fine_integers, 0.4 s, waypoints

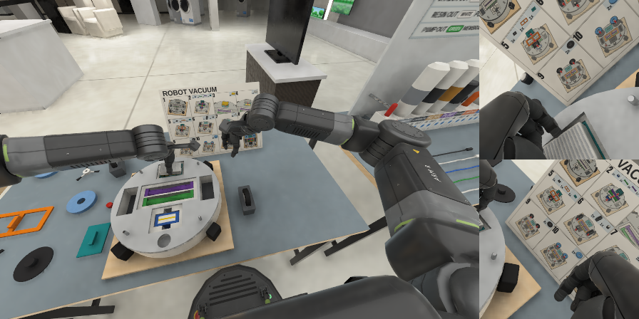R 503 -66 968, -7 14 -99, 92 40 -1, 19, tips 15 23 124, 15 70 126, 7 44 74, -10 40 66, -22 39 60. L 508 153 922, -4 17 -99, -100 -2 4, 26, tips 15 -18 124, 15 -73 125, 6 -45 62, -11 -43 56, -22 -41 51. Base. Head -11 46. Camera 92 -16 1380, 65 -14 -75, -20 -98 1
50337,-6557,96785,-16492,-25075,-1179,1880,1490,2322,12442,1502,7007,12551,655,4397,7425,-989,4016,6631,-2155,3902,5963,50816,15325,92166,-21668,21375,2244,2620,1476,-1774,12433,1501,-7310,12531,608,-4478,6247,-1058,-4266,5592,-2207,-4144,5086,0,0,0,-2006,8002

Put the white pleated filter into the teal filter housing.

50359,-6556,96772,-16372,-25134,-1180,1919,1488,2306,12443,1484,6992,12549,649,4304,7349,-1008,4061,6618,-2104,3904,5898,50692,15314,92048,-21625,21371,2131,1170,1582,-3132,12225,1656,-5966,12282,609,-4482,6243,-1080,-4291,5560,-2141,-4162,5158,-3,13,2,-2004,8001
